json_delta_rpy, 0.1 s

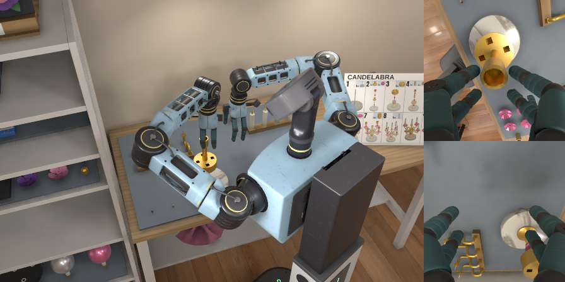R 462 -140 178, 4 9 -100, -91 42 0, 88, tips 19 -52 131, 19 52 132, -19 51 131, -19 -52 132. L 415 25 253, 0 1 -100, 74 -67 0, 35, tips 18 26 131, 19 -26 131, -19 -25 131, -19 26 131. Base. Camera -455 731 1285, 57 -47 -68, -65 -76 -3

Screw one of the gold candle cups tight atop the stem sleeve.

{"left": {"position": {"x": 3.7, "y": -0.7, "z": 0.0}, "rotation": {"roll": -0.2, "pitch": 0.2, "yaw": 11.9}, "grip": 0.32}}
